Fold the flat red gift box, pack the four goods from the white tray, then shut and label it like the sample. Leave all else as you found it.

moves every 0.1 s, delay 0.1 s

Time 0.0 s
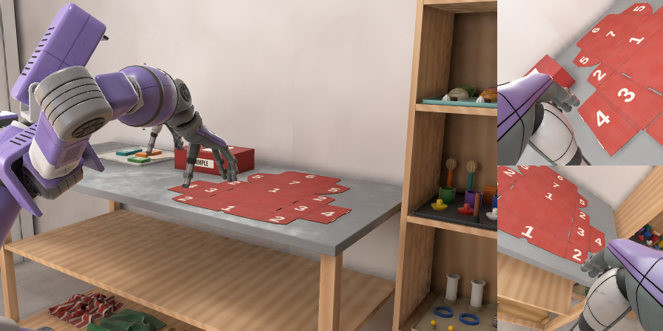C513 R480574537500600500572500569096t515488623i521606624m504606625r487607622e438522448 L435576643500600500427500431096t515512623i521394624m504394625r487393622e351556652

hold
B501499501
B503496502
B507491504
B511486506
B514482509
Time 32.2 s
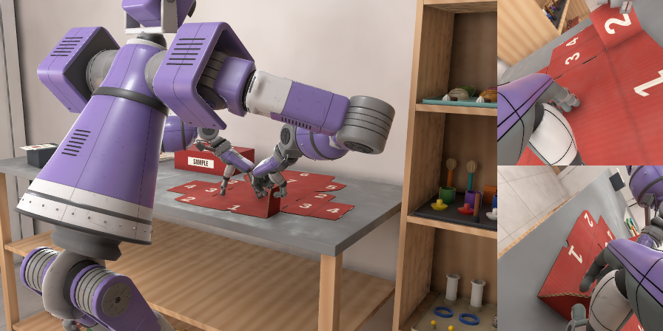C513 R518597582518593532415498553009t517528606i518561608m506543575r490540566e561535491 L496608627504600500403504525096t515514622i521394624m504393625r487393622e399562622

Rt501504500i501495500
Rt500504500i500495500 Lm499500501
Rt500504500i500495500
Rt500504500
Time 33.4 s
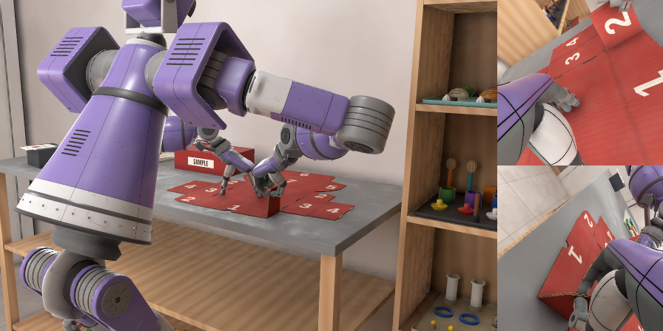C513 R518597582518593532415498553000t518536606i519550607m506544570r490540561e561535491 L496608627504600500403504525096t515514622i521394624m504393625r487393622e399562622

Rt502515490i503486490m500500497r500501497
Rt501511493i502490493m500500497r500501497
Rm500500497r500501497
Rt501511494m500500497r500501498 Lm499501501
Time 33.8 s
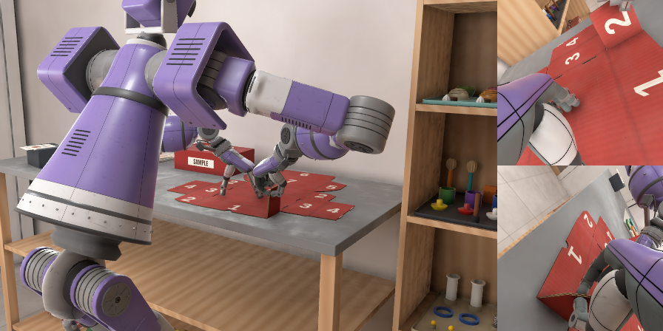C513 R518597583518593533415498553000t518536606i520550607m506544566r490541558e561535491 L496608627504600500403504525096t515514622i521394624m504393625r487393622e399562622

hold
Rm500501498r500502499
hold
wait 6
R503499504497501501500 L498516499
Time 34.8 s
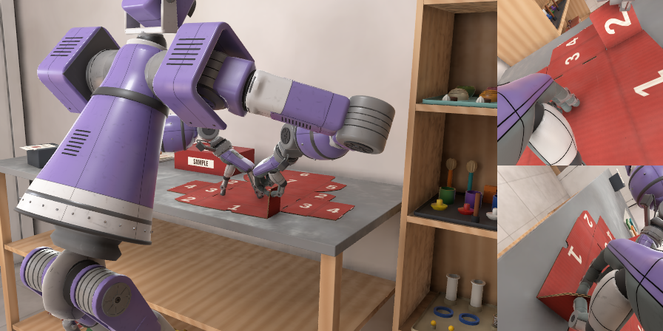C513 R518597583518593533415498553000t518536606i520550607m506545563r490543555e561535491 L496608627504600500403504525096t515514622i521394624m504393625r487393622e400562622

R505497507494501503500 Lm499502501
R507495510491500506500t502512493i502489492 L497516499
R508494513488500507500t502515491i503487491 Lm500502501
R510494516486500508500t502517490i503485489e504499529 L498516499t502494501
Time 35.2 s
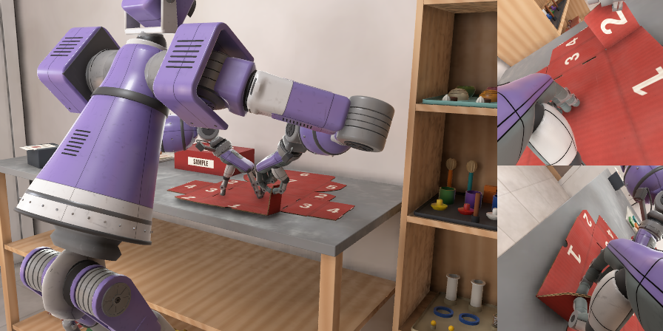C513 R519595585512597522416498553000t518536606i520550607m506545563r490543555e562535495 L496608627504600501403503525096t514514622i521394624m503393625r487393622e399562622

R511495519485501508500t503519488i504483487
R512496520485501508500t503521486i504481485
R512497520485500508500t504523484i505480483 Lt502495501m502503501
R512499521487500508500 Lt503495501
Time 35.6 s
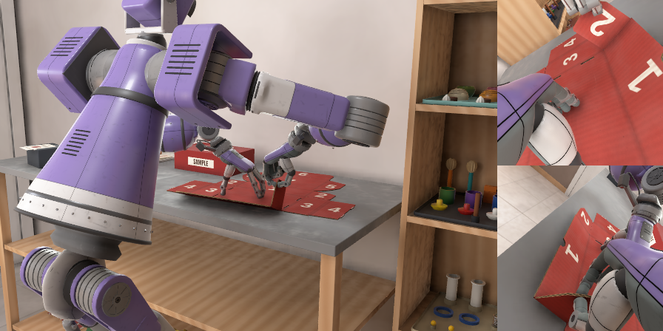C513 R523593590500600500416500554000t517536606i520550607m506545563r490543555e563535508 L496607627503600501403503524096t514513622i521394624m502392625r487393622e399562622

R512502521490500506500 Lm503504502
R513506522494500503500
R514510524 Lm503505502
R514514523 Lm503505501
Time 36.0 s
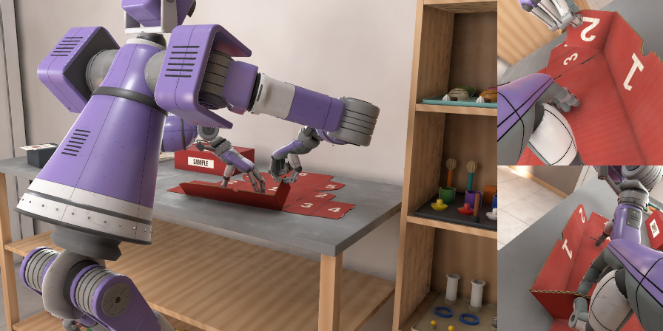C513 R527592599493599487415501553000t518536606i520550607m506545563r490543555e561537521 L496607627504600501403503524096t515513622i521394624m503392625r487393622e399562622

R513518521500501499500
R512522518e493506518 Lm503506501
R510522515e493506516 Lm503506501
R505516508e496504509
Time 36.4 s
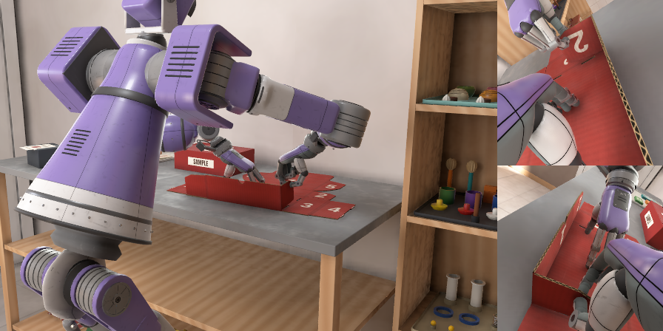C513 R532598607493599487416501554000t518536606i520550607m506545563r490543555e558540530 L496607627504600501403503524096t515513622i521394624m504392625r487393622e399561622

R502509503e498503503 Lm503506501
Lm503507502
hold
hold
hold
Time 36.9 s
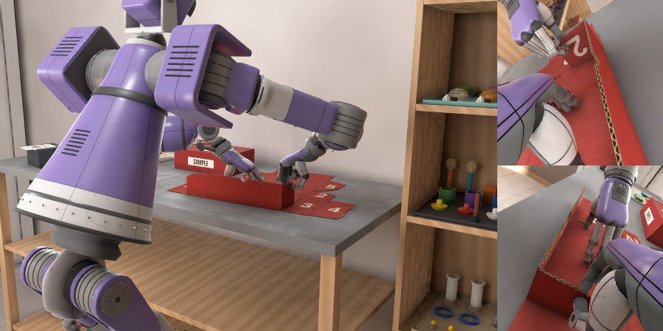C513 R532600608493599487416501554000t518536606i520550607m506545563r490543555e556541533 L496607627504600501403503524096t515513622i521394624m505394625r487393622e400561622

Lm501506501
hold
Lm500505501
Rt503518489i504484488 Lt504495501
Rt501507497i501494497 Lm499504502
Rt500499500i500500501 Lm499503502
R501505501t500499500i500501500
R501504501t500498500i500502500 Lm499503501
R500502501t500497500i500503500
